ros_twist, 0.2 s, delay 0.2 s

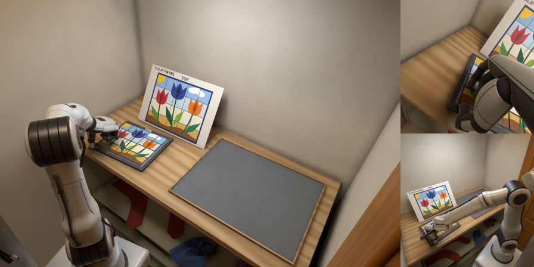R 498 323 25, 2 13 -99, 100 -9 1, 27, tips 23 33 154, 24 100 156, 9 62 104, -14 57 89, -30 56 81. Base. Camera -213 -435 858, 73 28 -62, 39 -92 4

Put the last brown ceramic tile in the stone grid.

twist: {linear: {x: 0.001, y: 0.002, z: 0.021}, angular: {x: 0.00, y: 0.00, z: 0.00}}
gripper: {position: 0.034}
thumb: {thumb_x: -0.013, thumb_y: -0.029, thumb_z: 0.048}
index: {index_x: -0.012, index_y: 0.037, index_z: 0.055}
middle: {middle_x: 0.000, middle_y: 0.000, middle_z: 0.000}
ring: {ring_x: 0.000, ring_y: -0.001, ring_z: 0.008}
little: {little_x: 0.002, little_y: -0.003, little_z: 0.005}
cmd_vel: {linear: {x: 0.000, y: 0.000}, angular: {z: 0.00}}
